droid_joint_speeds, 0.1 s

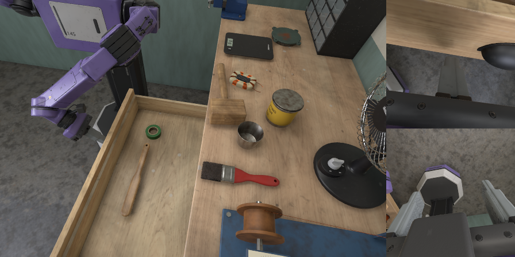R joints 140 42 60 97 88 114 -171, 481 -200 1028, 0 0 -100, 0 -100 0, 94. L joints 105 7 50 88 -43 -120 24, 481 156 760, 0 71 -70, 100 0 0, 0. Torso joints 620. Camera 886 530 1476, -59 -5 -81, -15 99 5

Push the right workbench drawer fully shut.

[0.00, 0.01, -0.01, -0.01, 0.00, 0.00, -0.01, 0.00, -0.03, 0.05, 0.00, 0.01, -0.06, 0.01, -0.01, 1.00, -0.001]
